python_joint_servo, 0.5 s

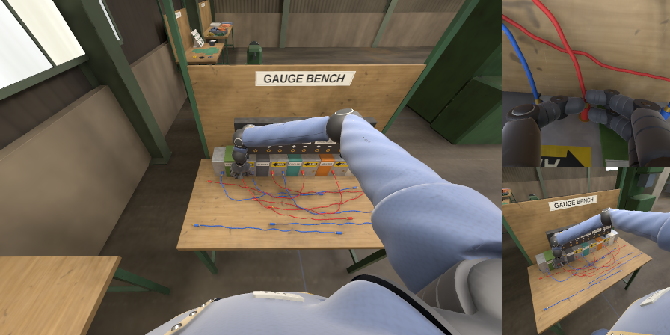R joints 77 22 -105 86 -63 -26 69, 840 -49 46, 28 -3 -96, 12 99 1, 1, tips 0 -13 159, 15 7 159, -15 13 161. Torso joints 918. Base. Camera 136 -16 883, 67 -9 -73, -14 -99 0
arm.servo_j([1.351, 0.382, -1.832, 1.508, -1.108, -0.456, 1.211])
arm.gripper.move(0.001)
arm.move_thumb(0.000, -0.013, 0.159)
arm.move_index(0.015, 0.007, 0.159)
arm.move_middle(-0.015, 0.013, 0.161)
torso.move(0.918)
base.move(0.000, 0.000, 0.000)

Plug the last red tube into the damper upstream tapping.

arm.servo_j([1.353, 0.384, -1.829, 1.515, -1.114, -0.456, 1.217])
arm.gripper.move(0.025)
arm.move_thumb(0.000, -0.024, 0.158)
arm.move_index(0.015, 0.022, 0.160)
arm.move_middle(-0.015, 0.022, 0.160)
